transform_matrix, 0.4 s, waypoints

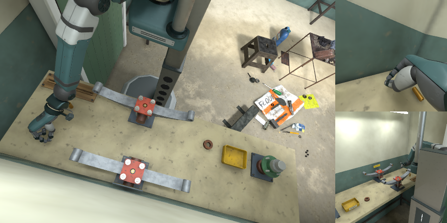R 320 681 72, -17 48 -86, 77 61 19, 0, tips 15 39 123, 17 53 124, 6 43 69. Base. Camera -61 741 866, -9 -41 -91, -95 -24 21
matrix: -0.618 0.767 -0.172 0.320 0.630 0.614 0.476 0.681 0.470 0.186 -0.863 0.072; gripper: 0.000; thumb: 0.015 0.039 0.123; index: 0.017 0.053 0.124; middle: 0.006 0.043 0.069
base: 0.000 0.000 0.000

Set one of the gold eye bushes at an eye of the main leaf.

matrix: -0.382 0.888 -0.255 0.323 0.670 0.456 0.585 0.680 0.636 0.053 -0.770 0.060; thumb: 0.015 0.044 0.123; index: 0.017 0.049 0.125; middle: 0.006 0.044 0.074
